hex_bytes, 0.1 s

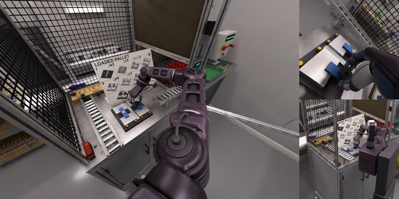R -82 451 452, 0 100 0, -78 0 -63, 31, tips 13 16 105, 20 60 106, 5 59 106, -8 34 55, -18 33 50. Base. Head -60 43. Camera 516, 0 68 73, 100 0 0

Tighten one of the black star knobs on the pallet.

800800800800800800D698198A67A37FD7A57D78007AF7DA80080080080C8007FE800800800800800
